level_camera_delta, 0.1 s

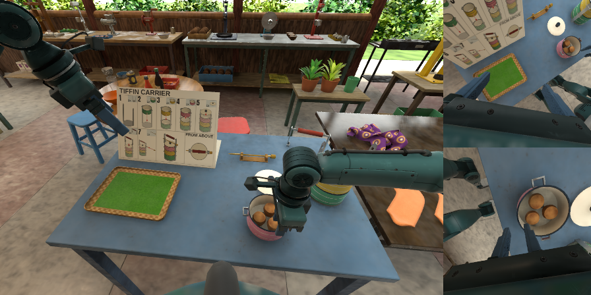R 146 462 245, 0 100 0, 6 0 100, 29. L -255 236 388, 31 92 23, 64 -1 -77, 109. Base. Head 0 40. Camera 1388, 0 64 77, 100 0 0

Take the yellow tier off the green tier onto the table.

R493524504500499500500 L500500500 B500500500 E500500
